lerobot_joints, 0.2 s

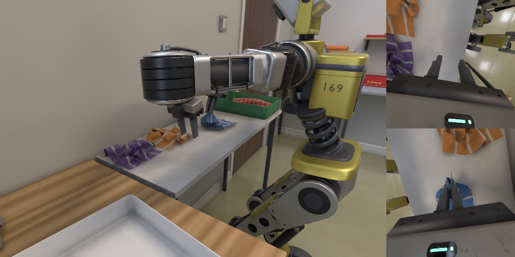R joints 66 42 -71 104 -94 76 -33, 437 -92 96, 1 41 -91, 100 0 0, 8. L joints 95 78 -101 135 -86 73 -35, 303 230 123, 0 -24 -97, -100 1 0, 40. Torso joints 335. Base. Camera -150 805 413, 57 -74 -35, -79 -61 1
{"right_j1.pos": 66.4, "right_j2.pos": 42.3, "right_j3.pos": -71.3, "right_j4.pos": 103.7, "right_j5.pos": -93.6, "right_j6.pos": 75.7, "right_j7.pos": -33.2, "right_grip.pos": 8, "left_j1.pos": 95.3, "left_j2.pos": 78.5, "left_j3.pos": -101.3, "left_j4.pos": 135.2, "left_j5.pos": -85.5, "left_j6.pos": 73.3, "left_j7.pos": -35.1, "left_grip.pos": 36, "t1.pos": 334.6, "forward.pos": 0.0, "left.pos": 0.0, "turn_left.pos": 0.0}

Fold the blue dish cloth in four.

{"right_j1.pos": 63.1, "right_j2.pos": 47.8, "right_j3.pos": -68.1, "right_j4.pos": 104.2, "right_j5.pos": -88.5, "right_j6.pos": 72.1, "right_j7.pos": -39.8, "right_grip.pos": 5, "left_j1.pos": 95.3, "left_j2.pos": 78.4, "left_j3.pos": -101.3, "left_j4.pos": 135.2, "left_j5.pos": -85.6, "left_j6.pos": 73.3, "left_j7.pos": -35.1, "left_grip.pos": 36, "t1.pos": 334.6, "forward.pos": 0.0, "left.pos": 0.0, "turn_left.pos": 0.0}
